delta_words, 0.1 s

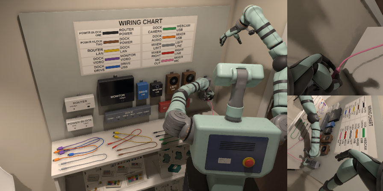R 502 316 1203, 33 85 42, -92 18 34, 81, tips 13 -10 103, 18 89 104, 3 90 105. L 484 789 1365, -8 96 26, -95 0 -31, 3, tips 14 -27 91, 15 -48 92, 6 -38 53. Base. Camera 921, 0 48 88, 100 -1 0

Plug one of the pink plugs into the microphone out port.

R right 0t500500500i500500500 L left 3 up 2 away 3 tipaway 5 cw 1 tipleft 2 close 3t501490495i502512492m500500500 B500500500
